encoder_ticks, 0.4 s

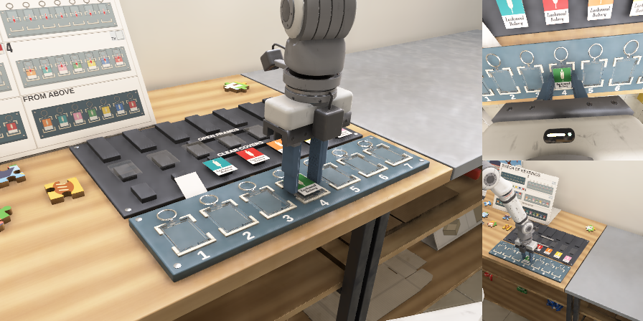R joints 2 33 127 -3 20 -20, 474 -17 16, 1 -2 -100, 36 -93 2, 34. Torso joints 483. Camera 0 197 317, 85 -23 -47, -24 -97 2
2069,2424,3491,2013,2274,1817,34,483

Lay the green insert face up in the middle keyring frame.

2068,2424,3490,2013,2274,1817,49,483
